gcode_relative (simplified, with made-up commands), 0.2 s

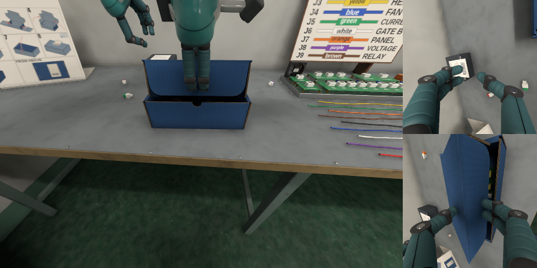R 487 6 932, 53 -2 -85, -85 2 -53, 42, tips 0 -31 145, 12 28 146, -12 29 146. L 699 173 971, 61 -20 -77, -72 25 -64, 25, tips 0 22 145, 12 -21 147, -12 -21 147. Base. Head 0 42. Camera 191 0 1023, 74 0 -67, 0 -100 0

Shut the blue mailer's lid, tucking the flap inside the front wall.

T1 G91 G1 X-0.5 Y1.0 Z-1.7 A-0.1 B-1.5 C0.2 S27.2
